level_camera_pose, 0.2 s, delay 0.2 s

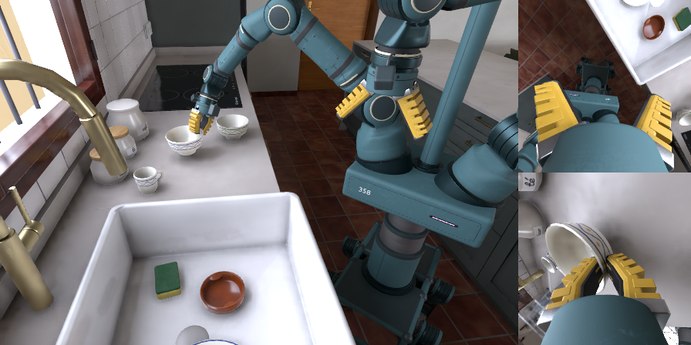R -213 492 1006, -34 86 -38, 58 51 64, 3. L 202 222 476, 0 100 0, -79 0 61, 87. Camera 760, 1 55 83, 100 -1 0
R447623501466586462558551564003 L551556369500600500421500561087

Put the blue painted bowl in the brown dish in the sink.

R447619501466586462558551564000
